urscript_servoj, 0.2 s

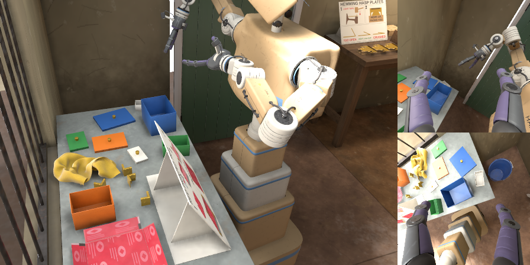R joints 22 112 15 144 -74 23 -84, 295 -392 339, 43 8 -90, -49 -82 -30, 126, tips 0 -74 146, 0 74 147. L joints 84 32 -71 137 -23 -23 -146, 295 -80 458, 18 -98 -7, -89 -19 41, 126, tips 0 75 146, 0 -74 147. Torso joints 518. Base. Camera 882 1058 1018, -38 -71 -59, -90 44 5
servoj([0.3899, 1.9467, 0.2672, 2.5052, -1.2904, 0.4076, -1.4661]) # right
rq_move(0) # right
set_thumb([0.000, -0.074, 0.146]) # right
set_index([0.000, 0.074, 0.147]) # right
servoj([1.4674, 0.5534, -1.2317, 2.3836, -0.3958, -0.3939, -2.5558]) # left
rq_move(0) # left
set_thumb([0.000, 0.075, 0.146]) # left
set_index([0.000, -0.074, 0.147]) # left
set_torso([0.518])
set_base([0.000, 0.000, 0.0000])

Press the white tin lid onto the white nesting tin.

servoj([0.4022, 1.9431, 0.2646, 2.5103, -1.2965, 0.4123, -1.4646]) # right
servoj([1.4702, 0.5516, -1.2315, 2.3898, -0.3977, -0.4010, -2.5517]) # left
set_base([0.030, 0.010, -0.0557])
